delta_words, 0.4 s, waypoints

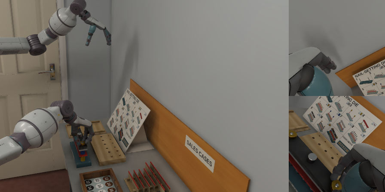R -296 748 1333, -1 100 0, 75 0 66, 19, tips 18 36 152, 34 74 154, 9 77 154. L -280 300 1807, 0 100 0, -89 0 -45, 119, tips 22 14 152, 30 -130 154, 6 -130 154. Base. Camera 888, 2 34 94, 100 -5 0

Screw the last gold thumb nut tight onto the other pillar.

R right 1 cw 41 close 18t508529490i497486494m499484493 L right 1 B500500500
